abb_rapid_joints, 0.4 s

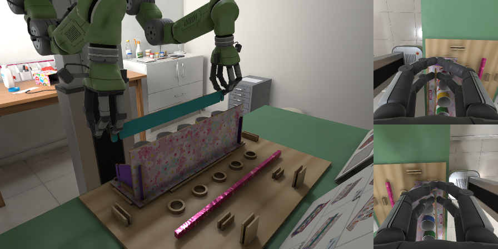R joints 0 -45 83 71 118 140 -56, 395 -233 1022, 0 -14 -99, -100 1 -1, 0, tips 19 -5 146, 18 8 146, -18 7 147, -18 -9 146. L joints -1 -43 81 72 116 142 -58, 398 226 1022, 0 14 -99, 100 -1 0, 0, tips 18 9 144, 18 -5 143, -18 -8 145, -18 8 145. Torso joints 847. Base. Camera 886 -471 1257, -64 66 -40, 72 70 -1
T_ROB_R: MoveAbsJ [0.1,-44.9,83.3,70.9,117.8,139.7,-56.0], vmax, fine, tool0;
T_ROB_R: g_MoveTo 0.0;
T_ROB_R: Set_thumb [18.6,-5.2,146.3];
T_ROB_R: Set_index [18.4,7.9,145.7];
T_ROB_R: Set_middle [-18.4,7.5,146.6];
T_ROB_R: Set_ring [-18.4,-9.1,146.4];
T_ROB_L: MoveAbsJ [-1.1,-42.8,80.9,72.0,116.1,142.0,-57.6], vmax, fine, tool0;
T_ROB_L: g_MoveTo 0.0;
T_ROB_L: Set_thumb [18.5,8.5,144.2];
T_ROB_L: Set_index [18.4,-4.6,143.4];
T_ROB_L: Set_middle [-18.4,-7.6,145.0];
T_ROB_L: Set_ring [-18.4,8.2,145.2];
Set_torso [847.2];
Set_base [0.0,0.0,0.0];

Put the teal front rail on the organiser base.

T_ROB_R: MoveAbsJ [0.1,-44.9,83.3,70.8,117.8,139.7,-56.0], vmax, fine, tool0;
T_ROB_R: g_MoveTo 0.1;
T_ROB_R: Set_thumb [18.6,-2.9,145.3];
T_ROB_R: Set_index [18.4,4.7,144.3];
T_ROB_R: Set_middle [-18.4,2.1,144.4];
T_ROB_R: Set_ring [-18.4,-4.3,144.9];
T_ROB_L: MoveAbsJ [-1.1,-42.7,80.9,71.9,116.1,142.0,-57.6], vmax, fine, tool0;
T_ROB_L: Set_thumb [18.5,2.0,140.9];
T_ROB_L: Set_index [18.4,5.1,137.7];
T_ROB_L: Set_middle [-18.4,6.6,137.5];
T_ROB_L: Set_ring [-18.4,-6.0,137.7];
Set_base [-6.7,-1.4,0.0];
